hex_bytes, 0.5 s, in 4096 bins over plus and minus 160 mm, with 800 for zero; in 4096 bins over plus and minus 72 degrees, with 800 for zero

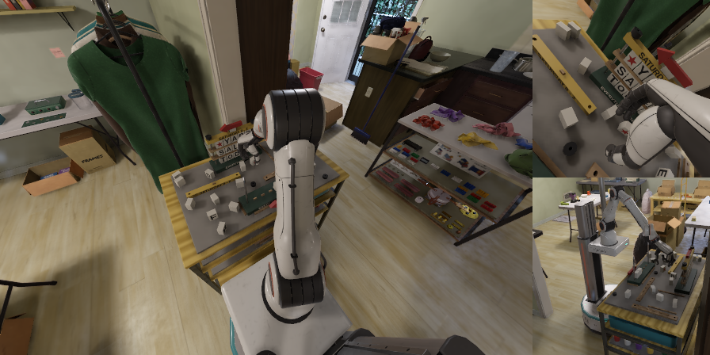R -83 658 708, 11 99 -1, -73 9 68, 65, tips 21 23 176, 33 110 178, 9 109 178, -14 57 93, -30 55 85. Base. Head -31 49. Camera 804, 0 75 66, 100 0 0

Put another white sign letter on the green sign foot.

80C9138357B57BF5CF858800800800800800800800800800800800800800800800800800800800800
